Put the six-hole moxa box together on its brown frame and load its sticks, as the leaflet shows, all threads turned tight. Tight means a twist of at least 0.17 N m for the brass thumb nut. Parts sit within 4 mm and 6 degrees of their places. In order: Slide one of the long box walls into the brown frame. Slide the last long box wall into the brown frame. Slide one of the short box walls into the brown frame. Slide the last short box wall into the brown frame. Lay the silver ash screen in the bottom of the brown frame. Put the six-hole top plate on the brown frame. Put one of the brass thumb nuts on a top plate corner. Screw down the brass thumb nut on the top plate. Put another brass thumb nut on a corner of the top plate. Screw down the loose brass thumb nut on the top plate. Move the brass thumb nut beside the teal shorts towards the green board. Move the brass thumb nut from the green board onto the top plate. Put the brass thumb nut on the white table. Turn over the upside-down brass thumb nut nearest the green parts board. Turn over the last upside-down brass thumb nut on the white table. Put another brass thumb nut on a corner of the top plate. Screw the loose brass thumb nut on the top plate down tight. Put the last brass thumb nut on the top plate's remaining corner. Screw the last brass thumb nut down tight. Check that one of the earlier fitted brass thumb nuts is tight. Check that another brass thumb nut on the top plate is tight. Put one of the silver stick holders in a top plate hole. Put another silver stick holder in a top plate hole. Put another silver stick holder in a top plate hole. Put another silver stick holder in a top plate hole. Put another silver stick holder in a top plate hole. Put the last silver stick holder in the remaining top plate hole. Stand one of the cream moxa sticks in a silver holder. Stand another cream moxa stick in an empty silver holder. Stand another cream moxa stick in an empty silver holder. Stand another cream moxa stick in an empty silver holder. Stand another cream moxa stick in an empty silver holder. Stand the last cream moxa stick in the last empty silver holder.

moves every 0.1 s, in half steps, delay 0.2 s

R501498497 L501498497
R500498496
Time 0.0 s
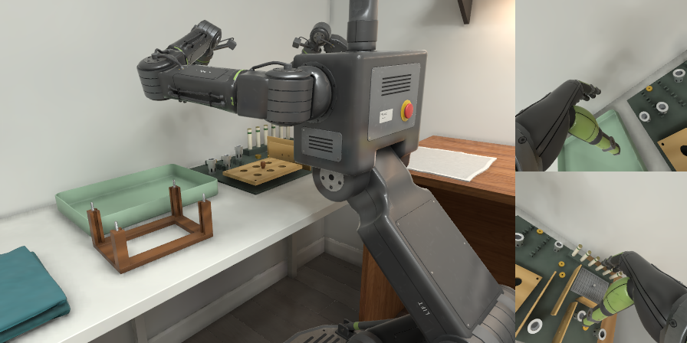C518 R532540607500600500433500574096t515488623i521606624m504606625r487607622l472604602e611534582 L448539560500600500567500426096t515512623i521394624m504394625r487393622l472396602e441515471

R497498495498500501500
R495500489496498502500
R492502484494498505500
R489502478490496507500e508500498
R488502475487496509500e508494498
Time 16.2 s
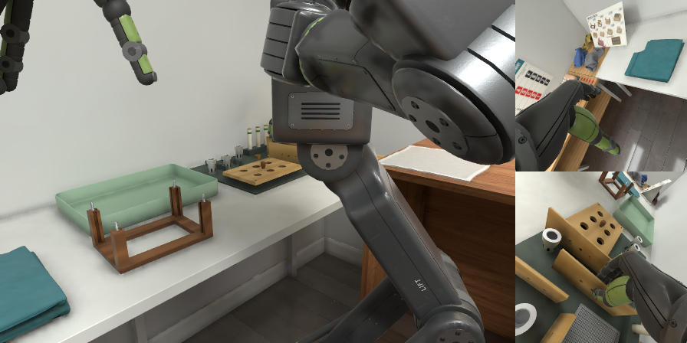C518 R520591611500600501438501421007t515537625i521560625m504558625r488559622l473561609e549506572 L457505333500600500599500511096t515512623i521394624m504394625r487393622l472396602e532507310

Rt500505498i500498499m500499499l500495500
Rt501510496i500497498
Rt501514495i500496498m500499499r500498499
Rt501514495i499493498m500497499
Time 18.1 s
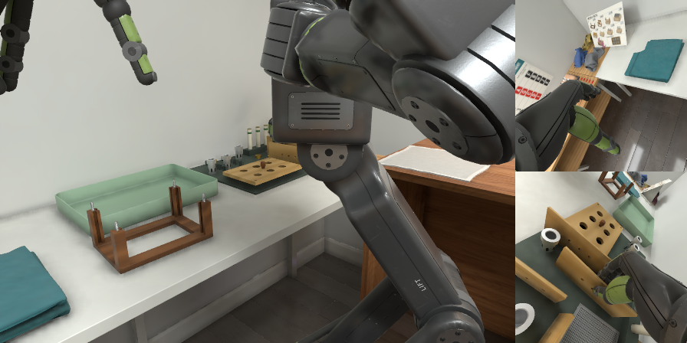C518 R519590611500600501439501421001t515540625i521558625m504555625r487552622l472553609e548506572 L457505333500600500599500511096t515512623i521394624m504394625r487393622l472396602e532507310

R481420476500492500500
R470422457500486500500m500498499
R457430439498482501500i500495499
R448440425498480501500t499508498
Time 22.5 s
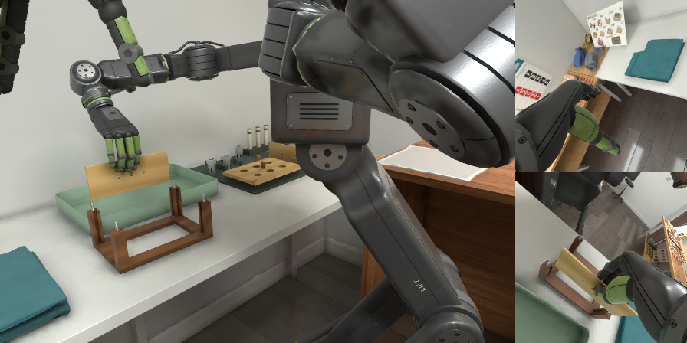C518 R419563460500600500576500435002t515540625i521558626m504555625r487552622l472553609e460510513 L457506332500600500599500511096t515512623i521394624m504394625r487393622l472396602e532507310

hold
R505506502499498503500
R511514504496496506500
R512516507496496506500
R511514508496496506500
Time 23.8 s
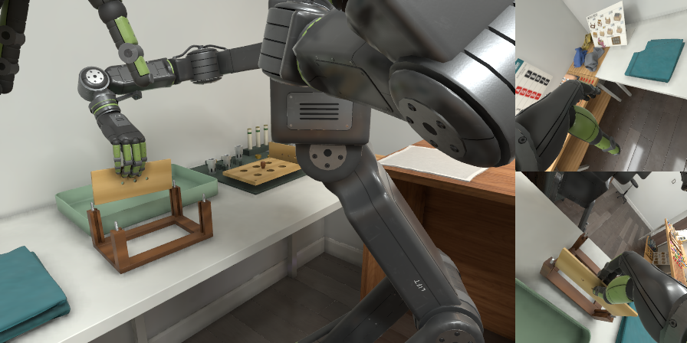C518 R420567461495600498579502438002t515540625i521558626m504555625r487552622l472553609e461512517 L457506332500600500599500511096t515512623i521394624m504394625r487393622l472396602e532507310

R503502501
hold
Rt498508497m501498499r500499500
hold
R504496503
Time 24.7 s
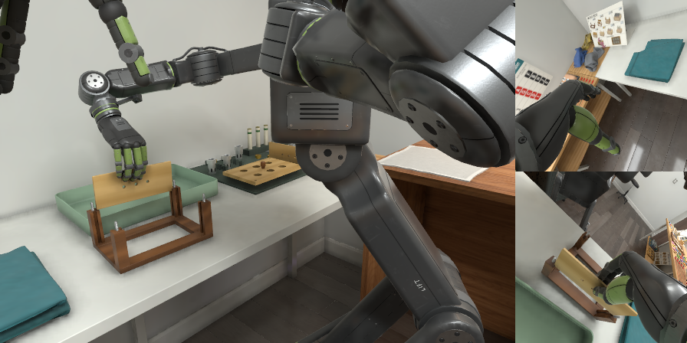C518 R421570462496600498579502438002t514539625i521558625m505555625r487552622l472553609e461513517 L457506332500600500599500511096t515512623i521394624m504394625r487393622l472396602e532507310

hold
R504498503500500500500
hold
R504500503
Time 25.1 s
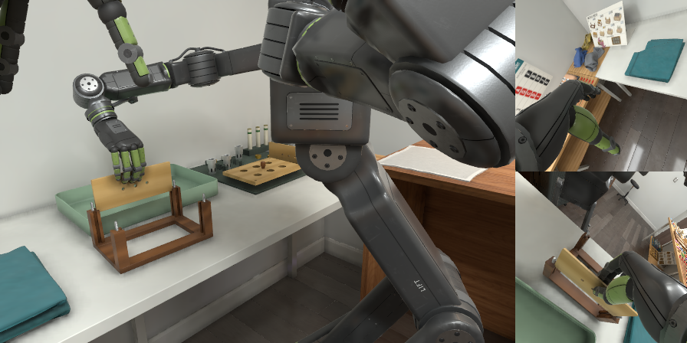C518 R420571461499600502579501438002t514539625i521558625m505555625r487552622l472553609e460514512 L456506332500600500599500511096t515512623i521394624m504394625r487393622l472396602e532507310

R501512502
R501526502
R503540501
R503550501e500520487
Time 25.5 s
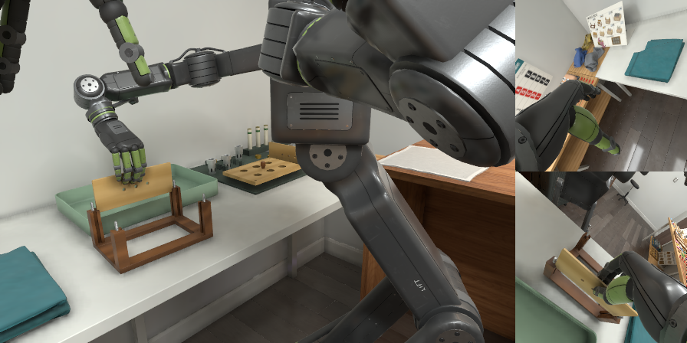C518 R420572461500600501579501438002t514539625i521558625m505555625r487552622l472553609e460514512 L457505332500600500599500511096t515512623i521394624m504394625r487393622l472396602e532507310

R504552503e499520485
R504548503
R503542501
R501532502
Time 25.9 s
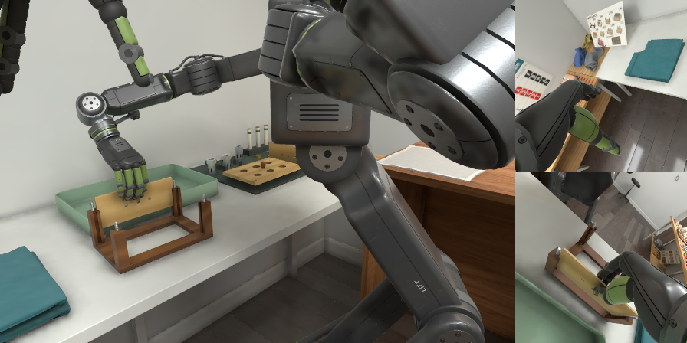C518 R420582461500600502579501438002t514539625i521558625m505555625r487552622l472553609e460519510 L457506332500600500599500511096t515512623i521394624m504394625r487393622l472396602e532507310

R503516501t500509497r501499499
hold
hold
R502498504t501507498i499496499m500499500
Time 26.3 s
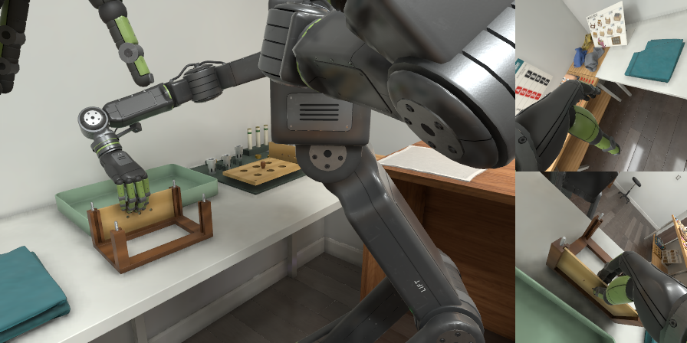C518 R420590461500600502579501438002t514539625i521558625m505555625r487552622l472553609e461523507 L457505332500600500599500511096t515512623i521394624m504394625r487393622l472396602e532507310

R501496502t500502500i500499500
R503496501t500499500i500501500m500501500r500501500l500501500
R503496501t500497500i500503500m500503500r500503500l500504500
Rt500495500i500505500m500505500r500506500l500506500
Rt500489499i500509500m500508500r500507499l500513500
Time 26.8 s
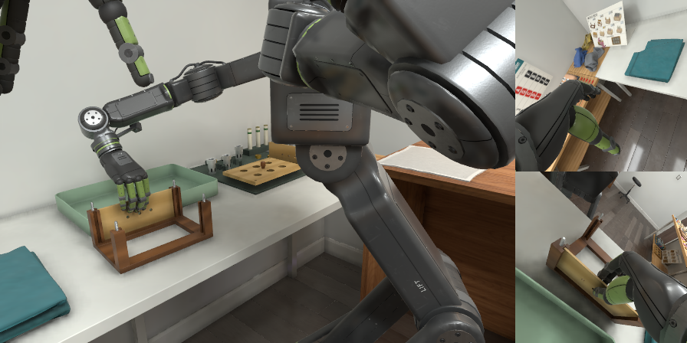C518 R420589461500600502579501438005t514537625i521559626m505556625r488552622l472554609e461523507 L457506332500600500599500511096t515512623i521394624m504394625r487393622l472396602e532507310

Rt501492500i500504500r500508500l500510500
Rr500508500l500507500
R503494501t501500500
R503472501
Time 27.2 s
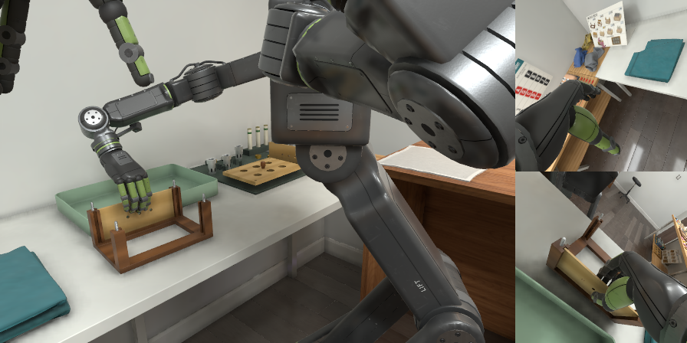C518 R420589461499600502579501438021t514528625i521566626m504564625r488561621l472566609e461523507 L457506332500600500599500511096t515512623i521394624m504394625r487393622l472396602e532507310

R504448505t500499500i500501500m500502500r500502500l500502500
R520438523500508500500
R539440548500516500500t500499500e523468598
R553454567498522501500e539474615
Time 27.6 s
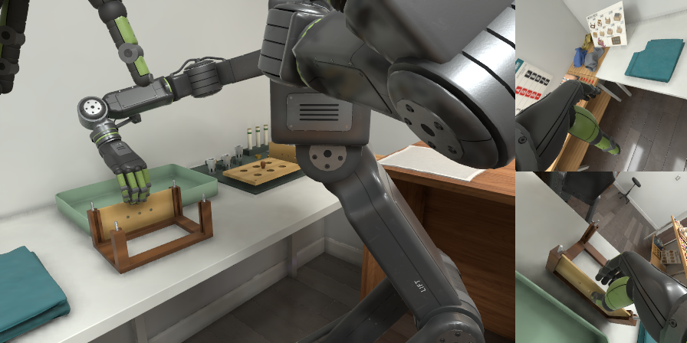C518 R421582462499600502578501438022t515528625i521565626m504565625r488566621l472568609e461520510 L456506332500600500599500511096t515512623i521394624m504394625r487393622l472396602e532507310

R565472577498526501500e556484619
R568484580500528500500e568490611
R567488578499528498500e576490601
R566490579499528498500
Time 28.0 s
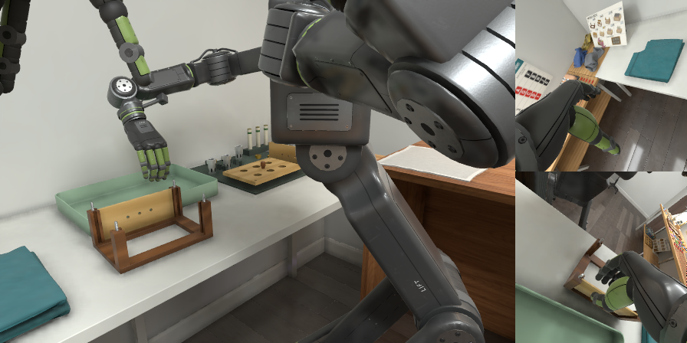C518 R432573477499600502566502425023t515528625i521566626m504566625r488566621l472569609e469515535 L457505333500600500599500511096t515512623i521394624m504394625r487393622l472396602e532507310

R566494581499528498500
R568496580500528500500
R568498580500528500500
R566498579497528499500
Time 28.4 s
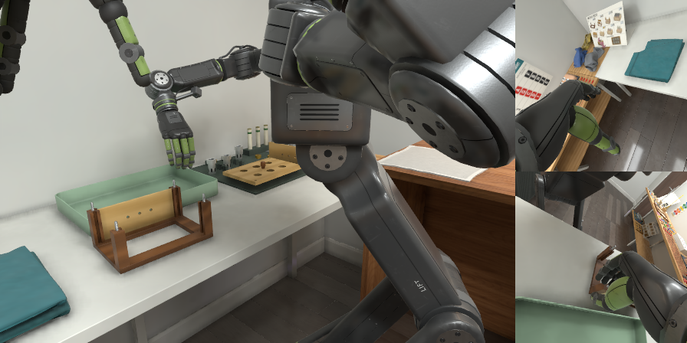C518 R447572494499600501548502412023t515528625i521566626m504566625r488566621l472569609e488513555 L457506332500600500599500511096t515512623i521394624m504394625r487393622l472396602e532507310

R566500579497528499500e607484546
R566502581500528500500e609480536
R566502579500526500500e609476527
R566504579500526500500e609476518
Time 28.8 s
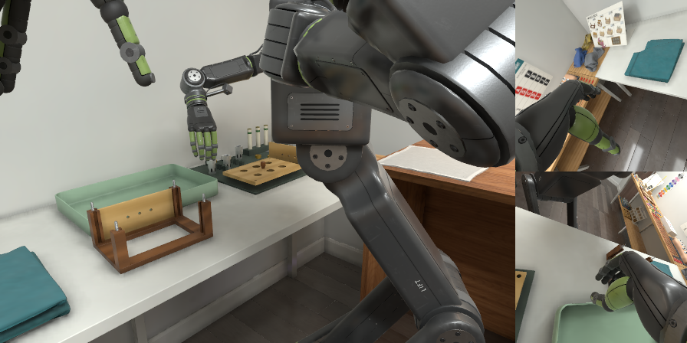C518 R461572512499600501528501404023t515528625i521566626m504566625r488566621l472569609e512510568 L457505332500600500599500511096t515512623i521394624m504394625r487393622l472396602e532507310

R564504580500528500500
R566504579500528500500
R566504579499528498500
R563506578499526498500
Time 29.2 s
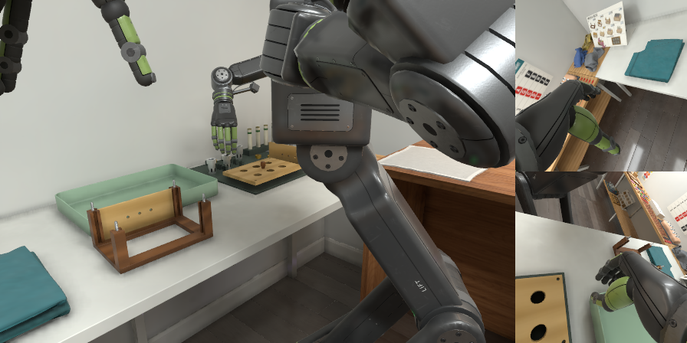C518 R476573530498600501507501400023t515528625i521566626m504566625r488566621l472569609e537506573 L457505332500600500599500511096t515512623i521394624m504394625r487393622l472396602e532507310

R563506578500526500500
R563506578500528500500
R564508580502528499500
R564508580501528497500
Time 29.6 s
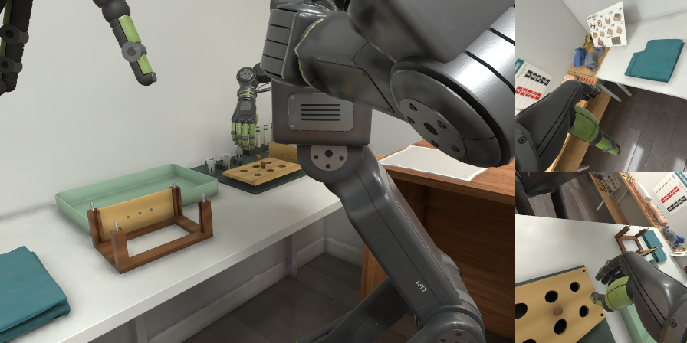C518 R490574548498600501486500401023t515528625i521566626m504566625r488566621l472569609e557501570 L457505333500600500599500511096t515512623i521394624m504394625r487393622l472396602e532507310

R563508578499528498500
R563510578500526500500
R563510578500526500500
R562512576500528500500
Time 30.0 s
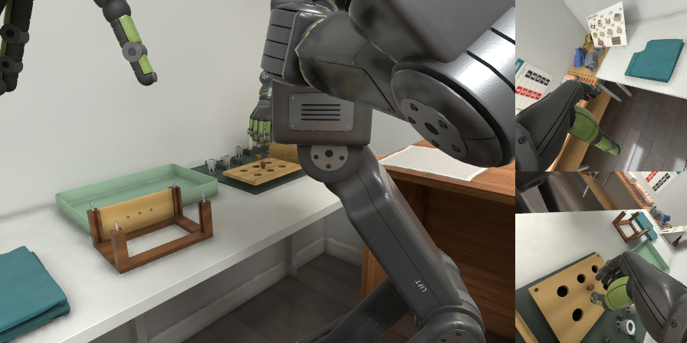C518 R505576566499600501465500406023t515528625i521566626m504566625r488566621l472569609e570496565 L457505333500600500599500511096t515512623i521394624m504394625r487393622l472396602e532507310

R561512575502528499500
R548512561502522499500
R533510544499514498500
R516506523499508498500
